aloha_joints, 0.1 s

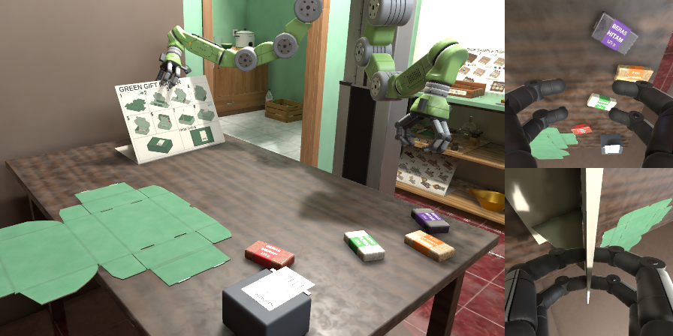R joints 43 30 28 55 94 -132 -72, 601 -442 254, 48 49 -72, -17 87 47, 0, tips 18 -8 130, 18 5 131, -18 5 130, -18 -9 130. L joints 67 -30 74 77 77 -150 -88, 281 509 202, 26 0 -97, 0 100 0, 47, tips 18 31 130, 18 -32 130, -18 -32 130, -18 32 130. Torso joints 707. Base. Camera 1243 1147 544, -52 -78 -35, -83 55 2
[1.165, -0.522, 1.289, 1.337, 1.351, -2.626, -1.530, 0.38, 0.018, 0.031, 0.130, 0.018, -0.032, 0.130, -0.018, -0.032, 0.130, -0.018, 0.032, 0.130, 0.747, 0.520, 0.480, 0.953, 1.633, -2.299, -1.261, 0.00, 0.018, -0.008, 0.130, 0.018, 0.005, 0.131, -0.018, 0.005, 0.130, -0.018, -0.009, 0.130, 0.707, 0.000, 0.000, 0.000]

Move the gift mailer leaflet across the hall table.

[1.165, -0.521, 1.288, 1.337, 1.350, -2.626, -1.530, 0.38, 0.018, 0.032, 0.131, 0.018, -0.032, 0.130, -0.018, -0.032, 0.130, -0.018, 0.032, 0.130, 0.748, 0.521, 0.456, 0.951, 1.612, -2.269, -1.298, 0.00, 0.018, 0.007, 0.118, 0.018, -0.019, 0.109, -0.018, -0.020, 0.109, -0.018, 0.017, 0.110, 0.707, 0.000, 0.000, 0.000]
